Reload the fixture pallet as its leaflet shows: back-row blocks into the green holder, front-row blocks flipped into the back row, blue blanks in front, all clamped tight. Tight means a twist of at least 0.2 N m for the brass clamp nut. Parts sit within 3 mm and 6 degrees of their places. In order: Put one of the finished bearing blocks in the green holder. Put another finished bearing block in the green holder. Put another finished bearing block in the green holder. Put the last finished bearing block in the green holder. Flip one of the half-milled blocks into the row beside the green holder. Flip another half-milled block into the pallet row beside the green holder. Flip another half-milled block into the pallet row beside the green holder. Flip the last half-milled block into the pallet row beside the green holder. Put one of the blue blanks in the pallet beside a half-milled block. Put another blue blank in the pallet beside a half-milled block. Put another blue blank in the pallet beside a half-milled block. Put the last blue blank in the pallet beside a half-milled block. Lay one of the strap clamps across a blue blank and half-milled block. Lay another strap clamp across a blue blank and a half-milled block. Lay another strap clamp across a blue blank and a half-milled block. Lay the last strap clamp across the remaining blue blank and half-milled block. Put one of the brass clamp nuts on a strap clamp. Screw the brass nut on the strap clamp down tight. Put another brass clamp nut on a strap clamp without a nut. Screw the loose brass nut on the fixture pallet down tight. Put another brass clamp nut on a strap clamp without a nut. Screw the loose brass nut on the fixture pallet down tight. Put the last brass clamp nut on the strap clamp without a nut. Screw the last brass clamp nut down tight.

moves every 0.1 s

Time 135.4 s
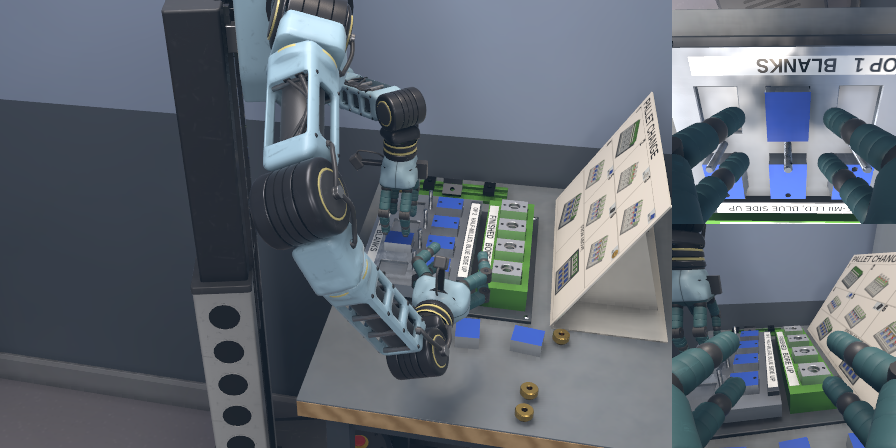C533 R549696518535500594594500465058t519462631i519537631m481537631r481463631e494630456 L530713579500600498524502597052t519534631i519466631m481466631r481534631e492668645

L499448472
L499467479
hold
hold
hold
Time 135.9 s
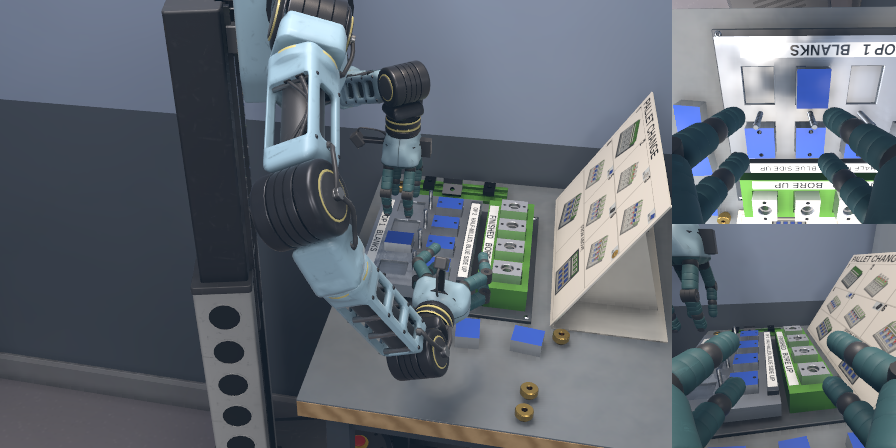C533 R549697517535500594594500465058t519462631i519537631m481537631r481463631e494630456 L531700571500600499524501597052t519534631i519466631m481466631r481534631e496668636

hold
L499493490
L499488480e519497484
L499489481e523496487
Le518497494
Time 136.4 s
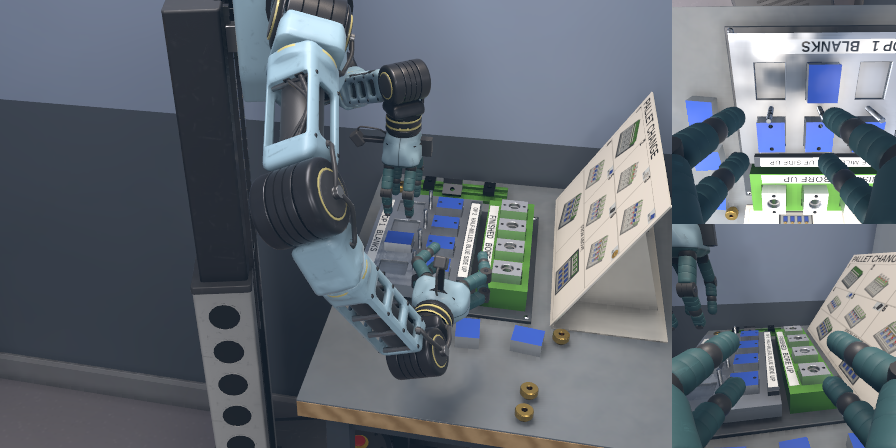C533 R549697517535500594594500465058t519462631i519537631m481537631r481463631e494630456 L531697567500600499524501597052t519534631i519466631m481466631r481534631e501668633

hold
hold
hold
L499499501
B500500503
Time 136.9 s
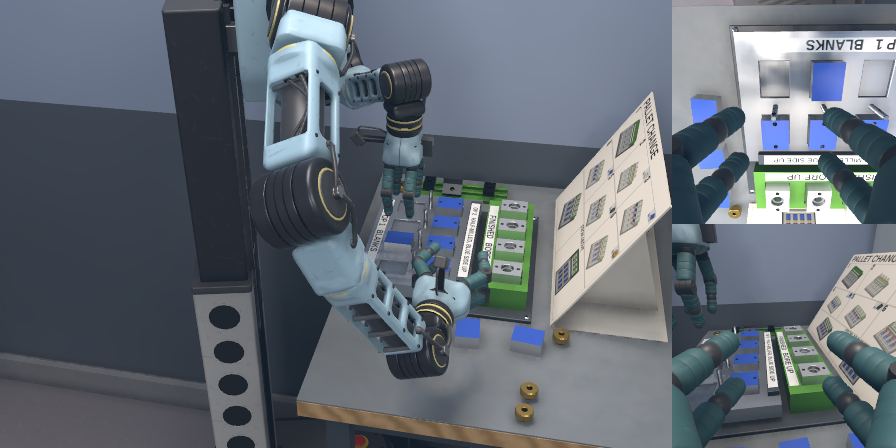C533 R549696518535500594594500465058t519462631i519537631m481537631r481463631e494630456 L531696566500600499524501597052t519534631i519466631m481466631r481534631e503668633

B498501513
B496502528
B494503542
B492504553
B491504562
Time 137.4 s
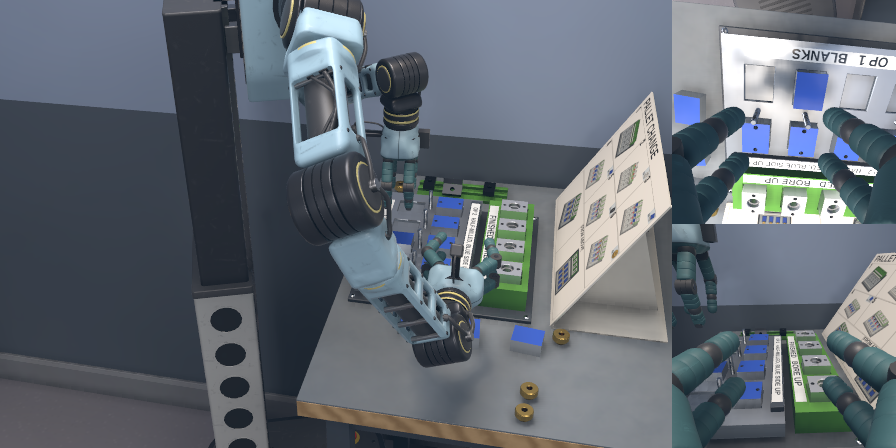C533 R553697528523500597597500477058t519462631i519537631m481537631r481463631e506630461 L529696573500600499512501599052t519534631i519466631m481466631r481534631e493668637

B490504568
B489505571
B489505571
B490504567
B491504561
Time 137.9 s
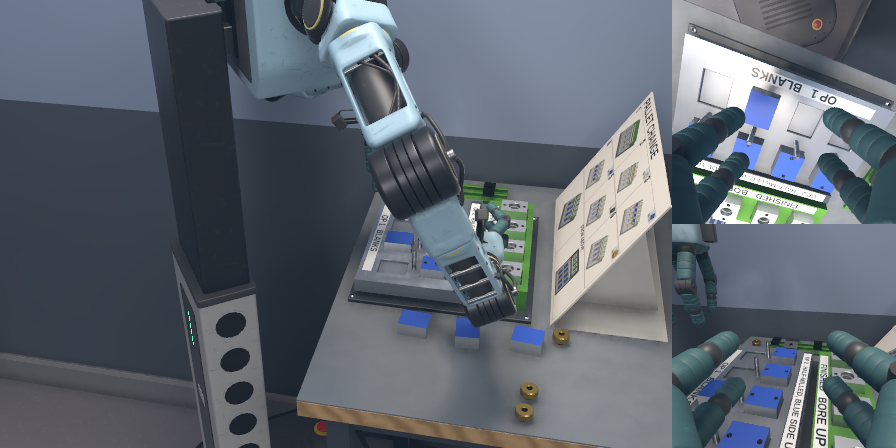C533 R557696552497500600600500503058t519462631i519537631m481537631r481463631e529630474 L522696589500600499486501599052t519534631i519466631m481466631r481534631e471668641

B493504552
B495503540
B496502527
B498501513
hold
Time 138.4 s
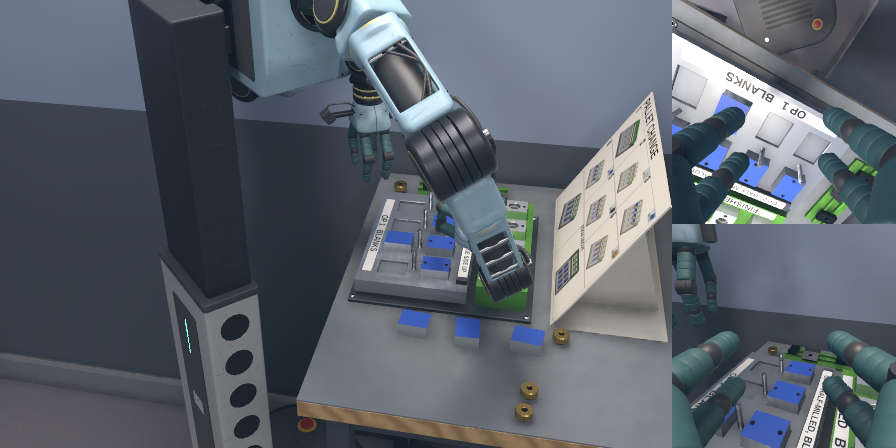C533 R557696564484500599599500516058t519462631i519537631m481537631r481463631e540630484 L517696597501600499473501596052t519534631i519466631m481466631r481534631e460668641

hold
hold
hold
hold
R492502493498500490500t500503500i500495500m500495500r500505500 L494503513500499500500
